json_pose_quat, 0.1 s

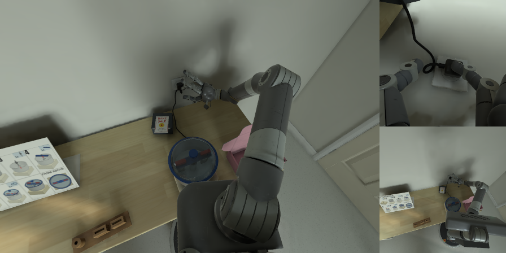R 723 128 177, 27 96 -10, -7 12 99, 52, tips 0 -49 176, 30 123 158, 0 26 178, -30 125 157. Base. Head -4 57. Camera 11 152 901, 54 -4 -84, -7 -100 0
{"arm": {"position": [0.723, 0.128, 0.177], "rotation": [0.123, 0.064, 0.738, 0.661], "gripper": 0.052, "thumb": [0.000, -0.049, 0.176], "index": [0.030, 0.123, 0.158], "middle": [0.000, 0.026, 0.178], "ring": [-0.030, 0.125, 0.157]}, "base": [0.000, 0.000, 0.000], "head": [-0.070, 0.994]}

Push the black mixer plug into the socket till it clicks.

{"arm": {"position": [0.731, 0.132, 0.176], "rotation": [0.123, 0.064, 0.738, 0.660], "gripper": 0.051, "index": [0.030, 0.125, 0.157]}}
